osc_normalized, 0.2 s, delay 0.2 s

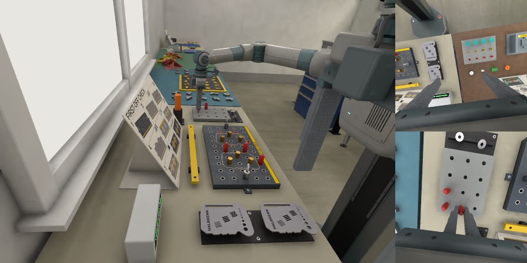R 639 -500 38, 0 0 -100, 0 100 0, 17. L 570 429 313, 0 0 -100, 0 100 0, 128. Base. Camera 746 581 485, -9 -87 -49, -100 7 6

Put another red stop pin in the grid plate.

[-0.112, 0.175, 0.163, 0.000, 0.000, 0.000, 1.00, 0.000, 0.000, 0.000, 0.000, 0.000, 0.000, -1.00, 0.000, 0.000, 0.000]
